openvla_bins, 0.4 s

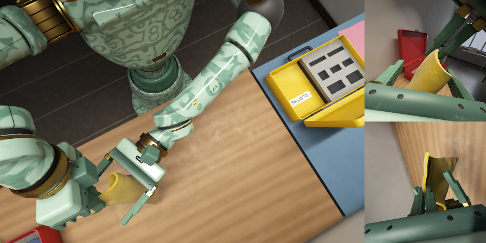R -156 146 380, 20 59 78, -41 -68 61, 4. L -151 160 420, -63 77 -12, -77 -62 13, 94. Base. Camera 874, -1 -20 -98

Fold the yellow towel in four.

128 128 128 128 128 128 0 128 130 126 127 130 141 144 128 128 128
